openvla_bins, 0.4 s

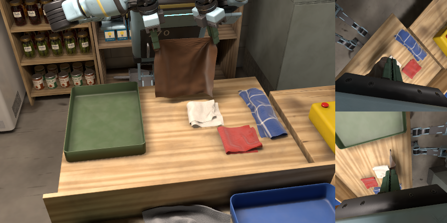R -39 -231 1214, 17 76 62, -14 -61 78, 2. L 165 -252 1236, 30 70 65, 60 40 -70, 2. Base. Camera 832, -1 -78 -62

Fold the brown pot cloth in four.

128 128 128 128 128 128 7 126 127 129 114 87 97 0 128 128 128
